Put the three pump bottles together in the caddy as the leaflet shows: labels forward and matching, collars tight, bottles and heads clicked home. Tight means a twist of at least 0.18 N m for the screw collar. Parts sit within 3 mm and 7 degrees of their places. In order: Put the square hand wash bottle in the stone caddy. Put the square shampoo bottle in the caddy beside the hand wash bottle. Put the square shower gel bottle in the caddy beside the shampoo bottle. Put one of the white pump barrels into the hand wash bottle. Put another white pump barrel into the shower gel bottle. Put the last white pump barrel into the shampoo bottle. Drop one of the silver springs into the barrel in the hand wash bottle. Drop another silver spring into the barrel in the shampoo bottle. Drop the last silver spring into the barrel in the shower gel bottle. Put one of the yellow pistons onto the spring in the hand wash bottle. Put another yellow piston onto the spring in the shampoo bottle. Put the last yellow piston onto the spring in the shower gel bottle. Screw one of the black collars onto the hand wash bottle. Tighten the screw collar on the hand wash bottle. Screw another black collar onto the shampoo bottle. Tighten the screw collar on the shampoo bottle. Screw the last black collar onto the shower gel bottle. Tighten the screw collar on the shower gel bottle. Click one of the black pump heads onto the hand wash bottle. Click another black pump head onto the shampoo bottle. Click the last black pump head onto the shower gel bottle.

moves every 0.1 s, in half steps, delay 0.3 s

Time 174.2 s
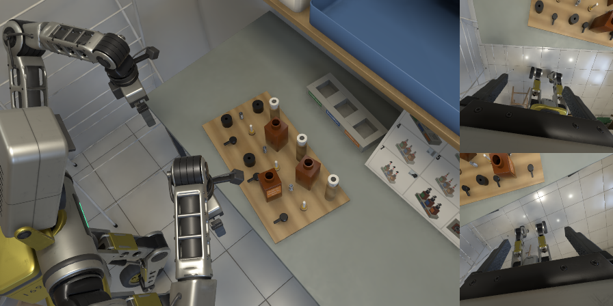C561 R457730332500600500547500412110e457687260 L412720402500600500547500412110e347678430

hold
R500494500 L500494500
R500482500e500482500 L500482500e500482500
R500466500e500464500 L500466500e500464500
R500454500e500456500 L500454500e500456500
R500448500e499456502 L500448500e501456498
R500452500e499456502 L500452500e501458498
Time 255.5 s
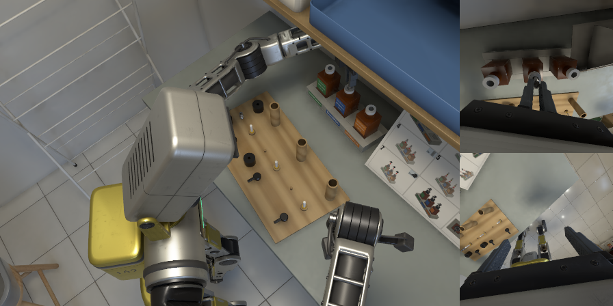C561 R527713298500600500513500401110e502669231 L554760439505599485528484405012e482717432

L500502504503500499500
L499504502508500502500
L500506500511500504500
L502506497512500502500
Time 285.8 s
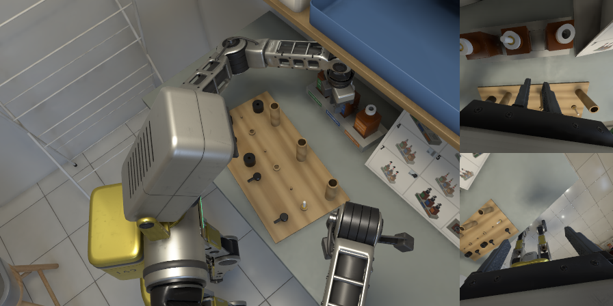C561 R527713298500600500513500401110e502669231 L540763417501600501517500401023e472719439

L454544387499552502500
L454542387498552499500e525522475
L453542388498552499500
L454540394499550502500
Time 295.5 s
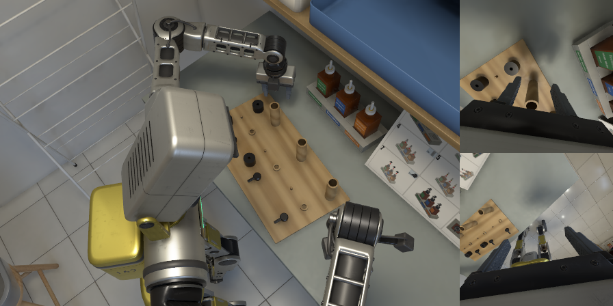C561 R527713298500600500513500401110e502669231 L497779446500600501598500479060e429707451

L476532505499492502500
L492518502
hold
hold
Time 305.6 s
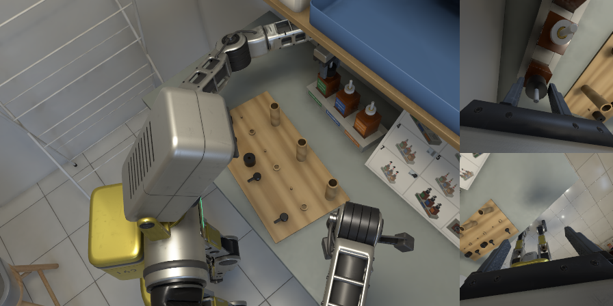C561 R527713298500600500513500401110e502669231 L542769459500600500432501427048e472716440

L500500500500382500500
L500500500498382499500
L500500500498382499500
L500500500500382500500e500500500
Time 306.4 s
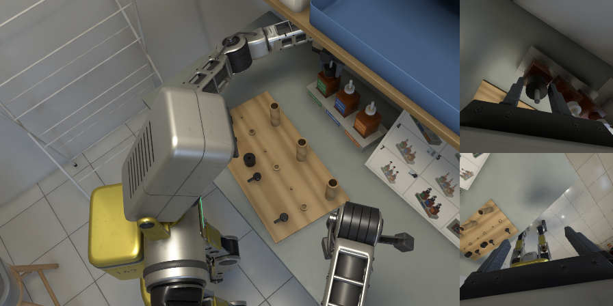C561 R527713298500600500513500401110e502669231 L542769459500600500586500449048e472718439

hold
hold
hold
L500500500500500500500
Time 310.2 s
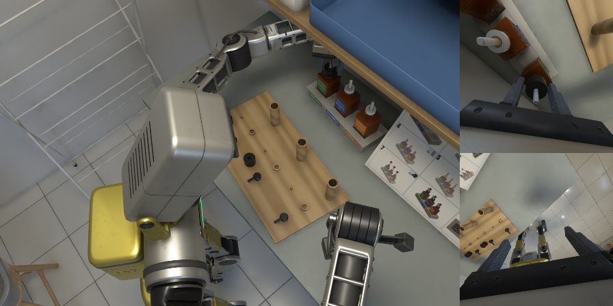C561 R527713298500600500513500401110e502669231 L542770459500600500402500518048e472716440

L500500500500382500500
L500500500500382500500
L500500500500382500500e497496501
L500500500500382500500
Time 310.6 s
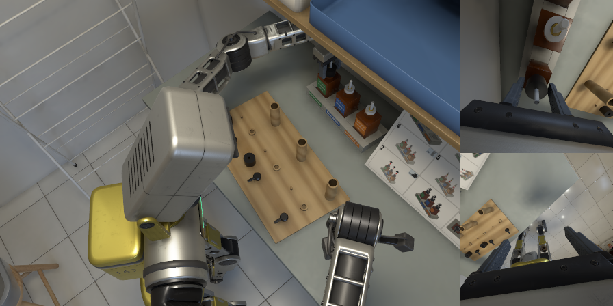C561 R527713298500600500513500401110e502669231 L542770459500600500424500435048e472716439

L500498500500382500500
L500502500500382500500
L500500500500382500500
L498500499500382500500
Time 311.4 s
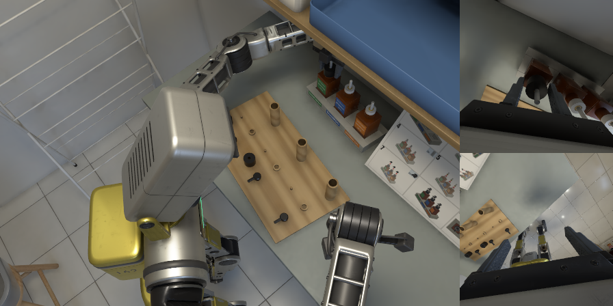C561 R527713298500600500513500401110e502669231 L542770459500600500580500440048e472718439

hold
L500500500500500500500
hold
hold
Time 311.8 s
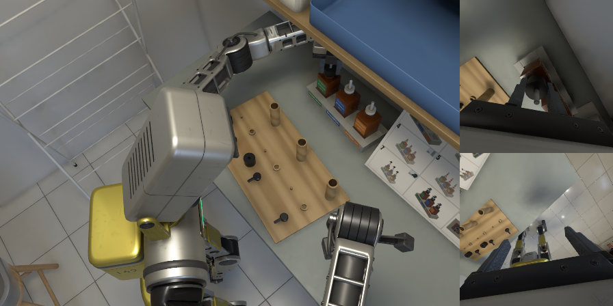C561 R527713298500600500513500401110e502669231 L542770459500600500597500478037e473718439

L500504500500544500500
L500508500500588500500
L500508500500602500500
L500508500500604500500e496494503
L500510500500604500500e494494503
L500510500500604500500e496496503
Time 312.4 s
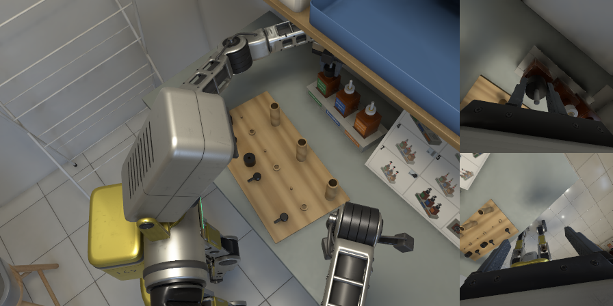C561 R527713298500600500513500401110e502669231 L542770459500600500580500440037e473718439

L500510500500606500500
L500510500500606500500
L500510500500604500500
L499510502500604500500
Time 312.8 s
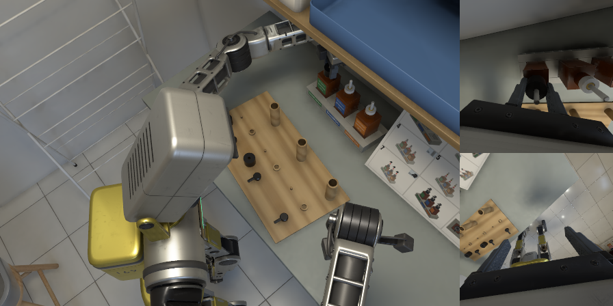C561 R527713298500600500513500401110e502669231 L542770459500600500515500401037e473717439

L499510502500604500500
L499510502500604500500
L499510502500606500500
L499510502500602500500
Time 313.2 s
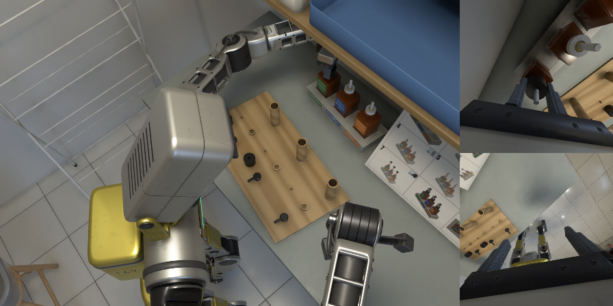C561 R527713298500600500513500401110e502669231 L542770459500600500441501419037e472717439

L499508502500588500500e501494503
L499508502500574500500
L499508502500560500500
L499508502500550500500
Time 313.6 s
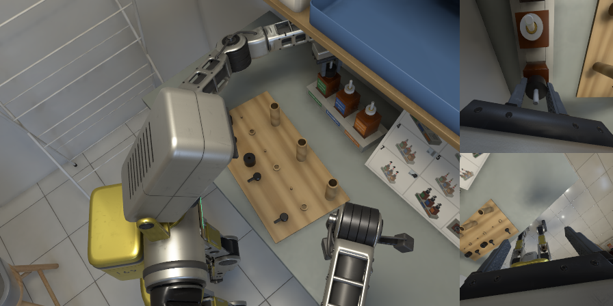C561 R527713298500600500513500401110e502669231 L542770459501600500402501482037e472717440

L499508502500546500500
L499508502500540500500
L499508502500524500500
hold
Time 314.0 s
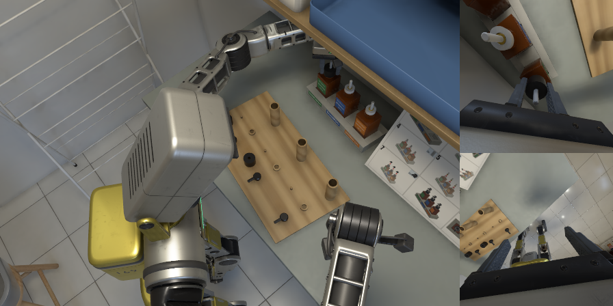C561 R527713298500600500513500401110e502669231 L542770459501600500403501525037e472716440

hold
L500508500500522500500
L499508502500540500500
L499508502500530500500
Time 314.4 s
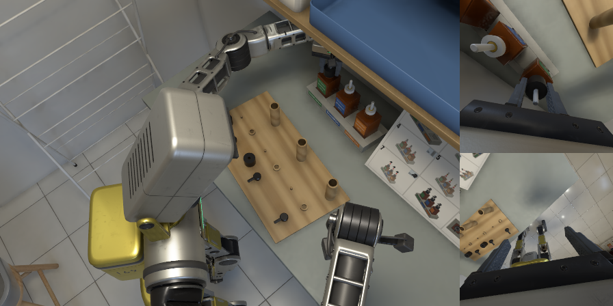C561 R527713298500600500513500401110e502669231 L542770459500600500408501538037e472716440

L500508500502514501500
L500508500
hold
hold
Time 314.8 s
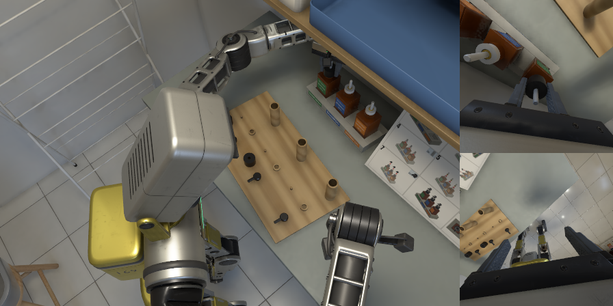C561 R527713298500600500513500401110e502669231 L542770459501600500415501553037e472716440

L500502500500500500500
hold
hold
hold
L500500500
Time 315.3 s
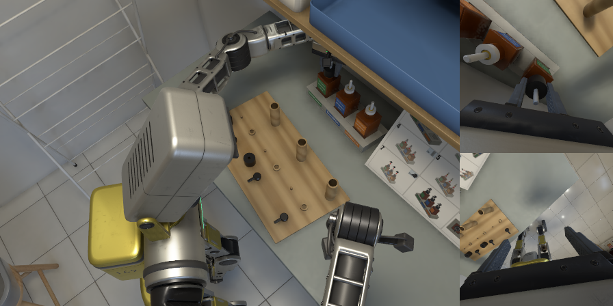C561 R527713298500600500513500401110e502669231 L542770459501600500415500553037e472716440

hold
hold
hold
L500500500500500500514
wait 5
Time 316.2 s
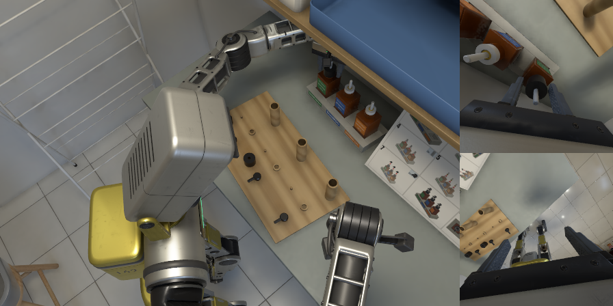C561 R527713298500600500513500401110e502669231 L542770459501600500415500553051e472716440

L500484500500504500500
L498470499
L491466495500496500500
L480470491500486500500
L460474482500472500500
L436482471499456502503
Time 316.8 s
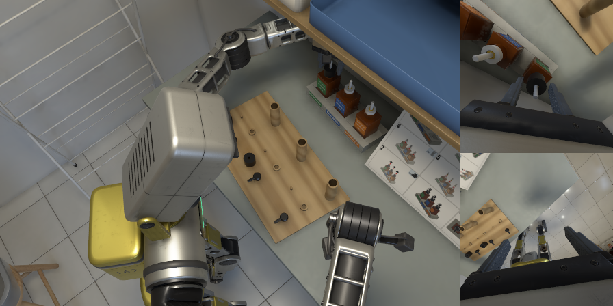C561 R527713298500600500513500401110e502669231 L542766459501600500416500554051e472715440

L411498466497438501500
L394514468497426501500
L382534473497420501500
L378550477499418502505
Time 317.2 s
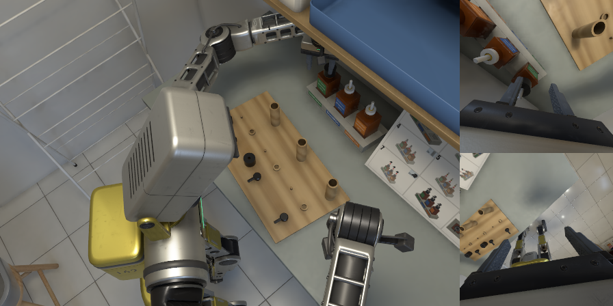C561 R527713298500600500513500401110e502669231 L531761454501600500405500531054e462713445

L378556477499416502500
L378556477498414499500
L379554475498412499500e398450486
L378550472499412502500e409454478
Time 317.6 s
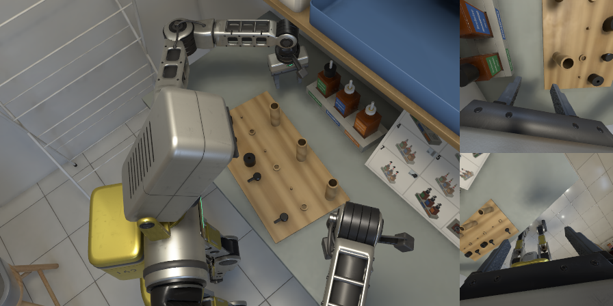C561 R527713298500600500513500401110e502669231 L505769448500600500404501471059e436710451

L383548471499412502500e422456475
L388546471499416502500
L406538475498430499500
L424530480498444499500
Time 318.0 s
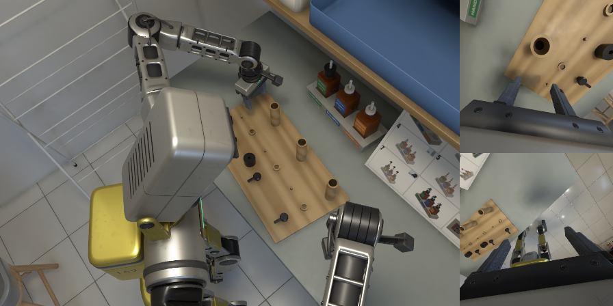C561 R527713298500600500513500401110e502669231 L479781442501600501442501418059e414700448

L448522487499460502500
L466516490499474502500
L484510496500486500500
hold
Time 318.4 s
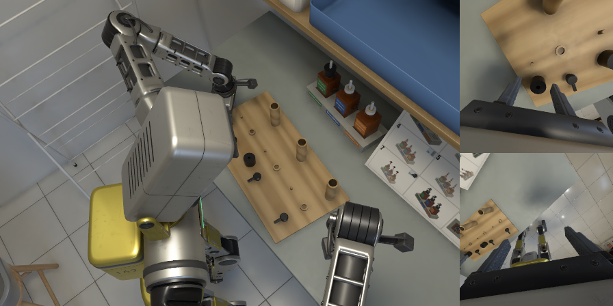C561 R527713298500600500513500401110e502669231 L460788437501600500488500401059e402691442

hold
hold
hold
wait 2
L498518499
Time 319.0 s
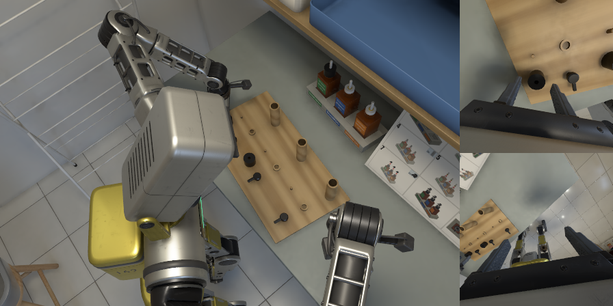C561 R527713298500600500513500401110e502669231 L457790436501600500497500400059e401689441

L497536498
L497540501
L499534502
L500520500
hold
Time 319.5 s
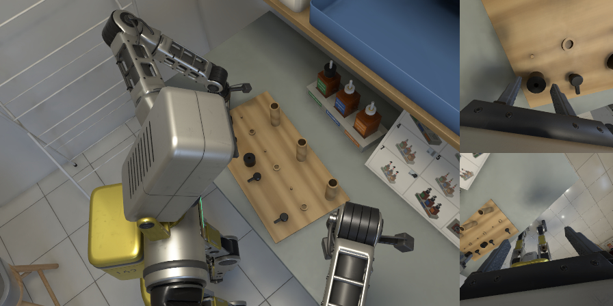C561 R527713298500600500513500401110e502669231 L456795436500600500497500400059e403691443

hold
L500500500499500502464
hold
hold
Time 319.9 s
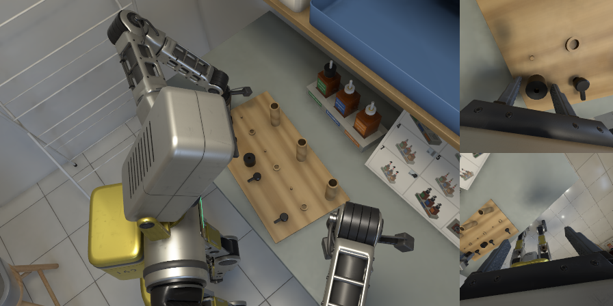C561 R527713298500600500513500401110e502669231 L456799436501600500497500400059e406693444

hold
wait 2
L506486501500494500500
L515474506500486500500e487502495
L530464512500470500500
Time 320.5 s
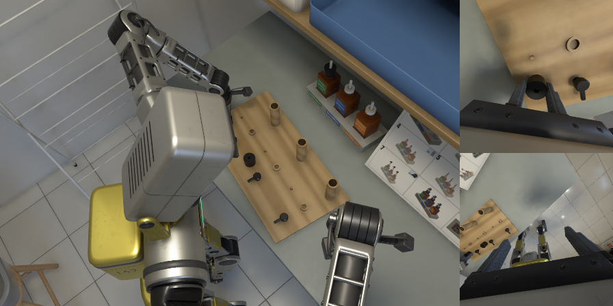C561 R527713298500600500513500401110e502669231 L456799436500600500497500400036e406693444

L548458520501450498500
L568446527500432500500
L584436531500418500500
L593430530500408500500
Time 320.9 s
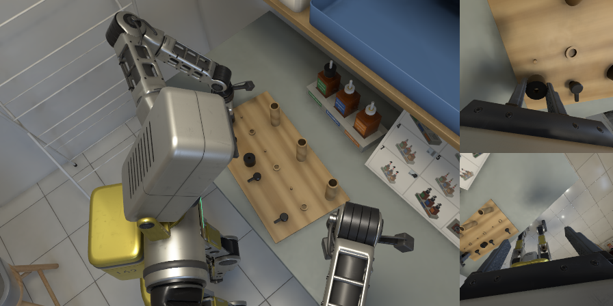C561 R527713298500600500513500401110e502669231 L460794438500600500509500400036e404693444

L600430526501404498500
L608434520501402498500
L616442510501402498500
L622452500500404500500
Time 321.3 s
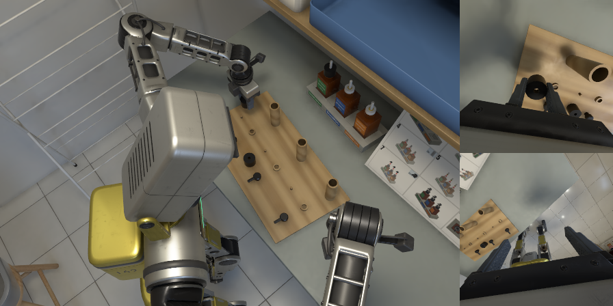C561 R527713298500600500513500401110e502669231 L477780444500600500564500423036e410698447

L627460491500404500500
L630464486501404498500e627534491
L628466485501406498500e629518479
L623466485501410498500
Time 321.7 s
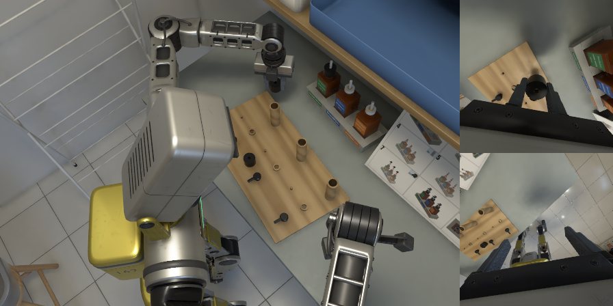C561 R527713298500600500513500401110e502669231 L502767447500600500599500486036e430707451

L615468484501416498500
L598472489501428498500
L577476493503442499500
L555484496503458499500
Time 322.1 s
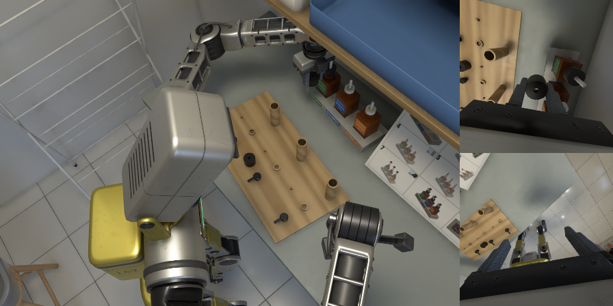C561 R527713298500600500513500401110e502669231 L530759443500600499584500553036e458713447

L535490499501474498500
L518496501501486498500
hold
hold
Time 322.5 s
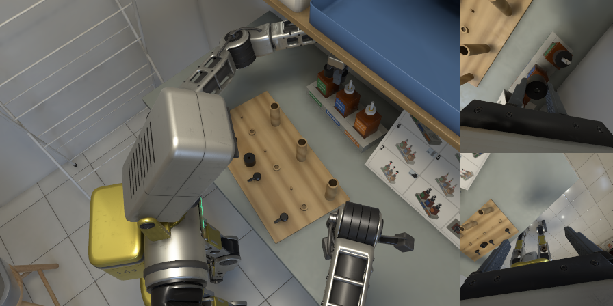C561 R527713298500600500513500401110e502669231 L548754441500600500553500585036e477711437

hold
hold
hold
hold
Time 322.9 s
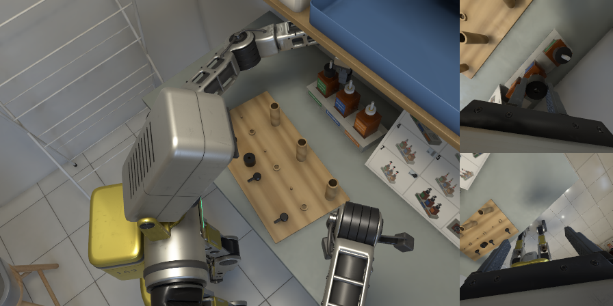C561 R527713298500600500513500401110e502669231 L550753441500600500547500588036e479711436

L512504495
L525510489
L523522488
L515532494
L507538499501500498500
L503538499
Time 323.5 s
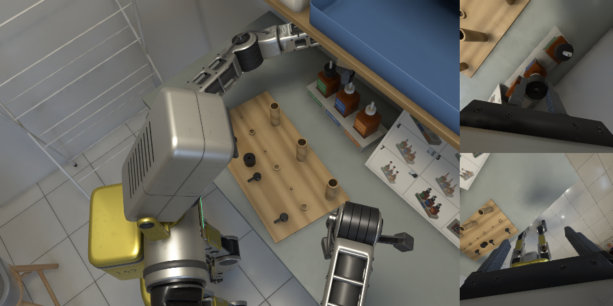C561 R527713298500600500513500401110e502669231 L552754440500600500547500588036e481711434

L502532501
L502522501
L501512498
hold
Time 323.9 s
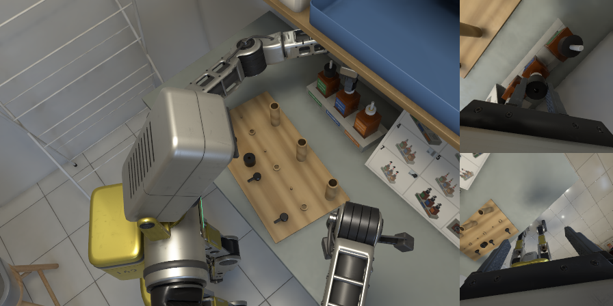C561 R527713298500600500513500401110e502669231 L554762439501600501548499588036e482714433

hold
L500498500
L500486500
L500472500e501480503
